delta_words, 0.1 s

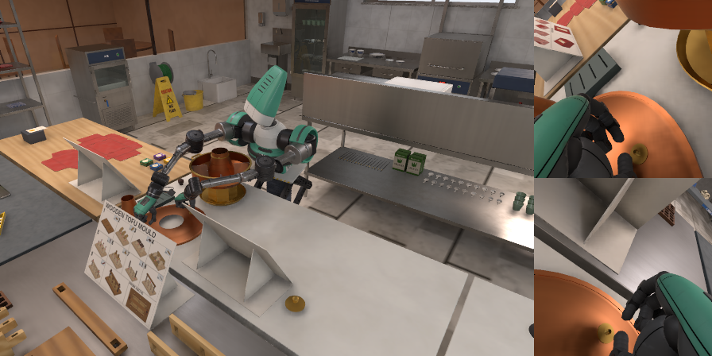R -537 942 1265, -3 100 -4, -63 -5 -77, 5, tips 17 32 107, 18 62 108, 6 43 74, -10 40 66, -22 39 60. L -379 948 1397, -3 100 3, 69 4 -72, 5, tips 17 -32 106, 18 -62 108, 6 -43 74, -10 -40 66, -21 -39 60. Base. Camera 981, 0 48 88, 100 0 0

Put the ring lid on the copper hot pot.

R down 1 tipaway 0 close 1t500500500i500500500m500501500r500500500l501500499 L right 1 down 1 close 1t500499500i500500500m500500500r500500500l500500499 B500500500
